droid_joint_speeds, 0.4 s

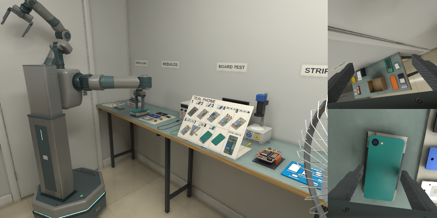R joints 100 81 -104 121 -91 86 -113, 449 -466 881, 0 0 -100, -45 -89 0, 83. L joints 145 -8 -1 92 -147 -105 -118, -22 335 1539, -19 64 -75, 64 -49 -59, 128. Torso joints 641. Base. Camera -1104 -1292 1345, 90 34 -26, 36 -93 0

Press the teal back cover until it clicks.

[0.00, 0.00, 0.00, -0.01, 0.00, 0.00, 0.00, 0.83, 0.00, 0.00, 0.00, 0.00, 0.00, 0.00, 0.00, 0.00, 0.000, 0.000, 0.000, 0.000]
